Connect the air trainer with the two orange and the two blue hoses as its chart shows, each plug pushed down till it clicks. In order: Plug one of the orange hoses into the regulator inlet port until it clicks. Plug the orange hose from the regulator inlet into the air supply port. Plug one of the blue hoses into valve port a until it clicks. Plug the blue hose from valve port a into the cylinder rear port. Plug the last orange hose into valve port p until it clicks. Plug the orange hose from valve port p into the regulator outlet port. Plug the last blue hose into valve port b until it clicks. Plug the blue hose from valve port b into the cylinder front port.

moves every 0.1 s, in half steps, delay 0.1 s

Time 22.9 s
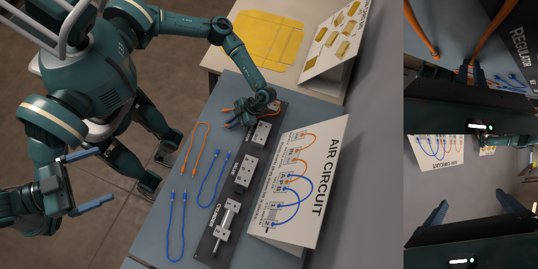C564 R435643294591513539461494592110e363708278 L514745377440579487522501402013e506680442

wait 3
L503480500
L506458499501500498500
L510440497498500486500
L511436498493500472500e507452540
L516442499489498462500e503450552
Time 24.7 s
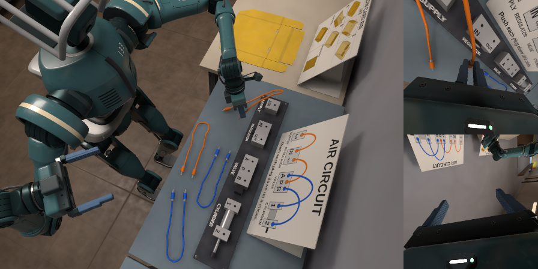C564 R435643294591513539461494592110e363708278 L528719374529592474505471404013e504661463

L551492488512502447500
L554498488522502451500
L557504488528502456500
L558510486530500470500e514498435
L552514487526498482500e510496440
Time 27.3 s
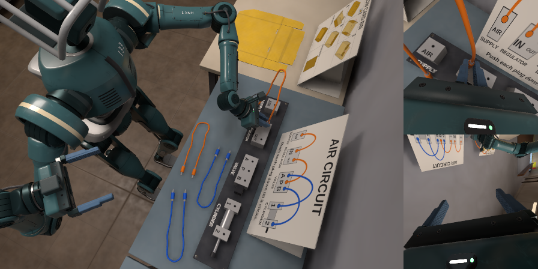C564 R435643294591513539461494592110e363708278 L551727368572569495493500400013e509665442

L500514500
L500520500
L499526502
L499532502
L500534500500500503500
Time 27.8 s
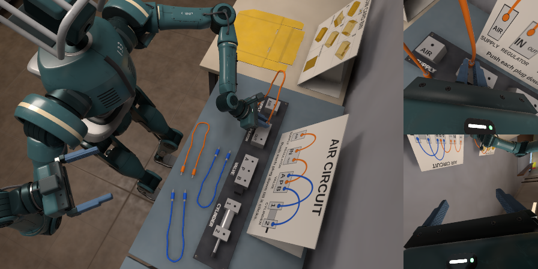C564 R434643294591513539461494592110e363708278 L551729368573568495493500400013e508667441

L499528502
L499532502
L499538502502500504500
L499532502
hold
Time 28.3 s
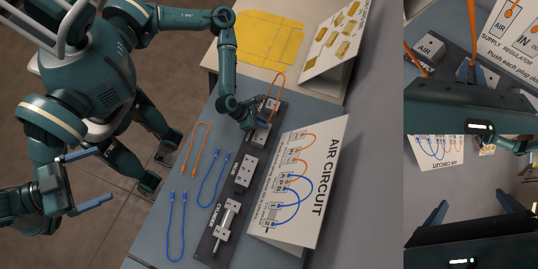C564 R434643294591513539461495592110e363708278 L551731368575566495493500400013e508668441

hold
hold
L500522503
L500508503
L500504503
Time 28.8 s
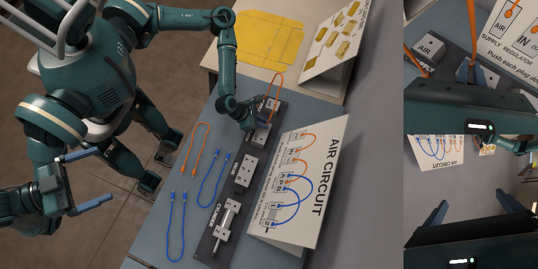C564 R434643294591513539461494592110e363708278 L551731368574567495493500400013e508668441

hold
L502502501
hold
hold
hold
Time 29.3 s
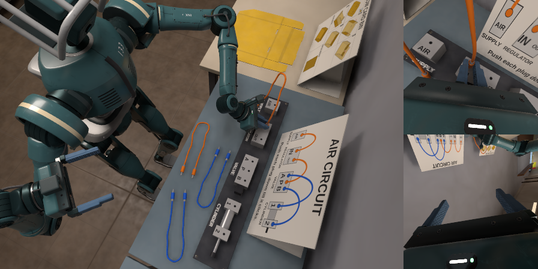C564 R435643294591513539461494592110e363708278 L551731368573568495493500400013e508667441

L500502503500500500519
hold
hold
hold
L500500497
hold
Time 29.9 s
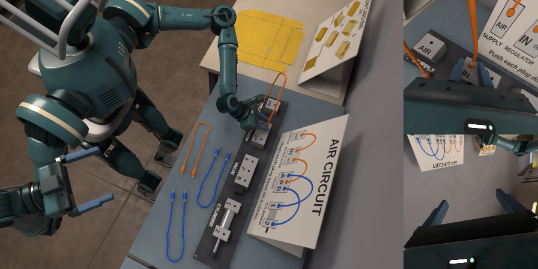C564 R435643294591513539461494592110e363708278 L551731369573568495493500400032e508667441

L497498500
L484486501
L468472503
L446456505500500503500
L427446510502502507500
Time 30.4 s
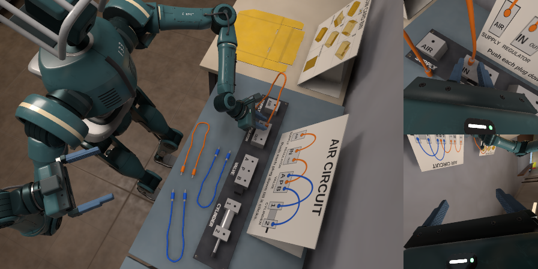C564 R435643294591513539461494592110e363708278 L546727369573568495493500400032e509665443

L408446519502504514500
L394450525503504520500
L387458530504506525500
L386468532505506526500
L402480531502506527500
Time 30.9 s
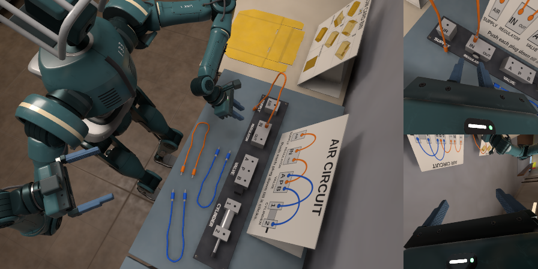C564 R435643294591513539461494592110e363708278 L520714375561579493488501401032e508658449

L421488526504506525500
L456494515502504517500
L484498505
hold
hold
